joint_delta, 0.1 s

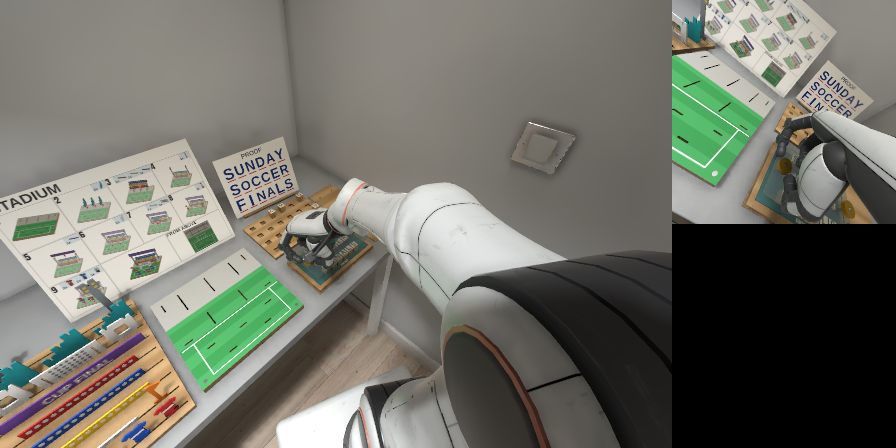R joints 12 -14 140 34 35 -78, 474 8 41, 0 0 -100, 92 40 0, 7, tips 8 46 155, 41 86 157, 9 63 98, -14 59 88, -31 58 80. Torso joints 370. Camera 16 125 637, 66 -27 -70, -38 -92 0

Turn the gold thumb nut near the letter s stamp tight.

R500500500500500500493t503508499i498493498m500500500r500500499l500500500
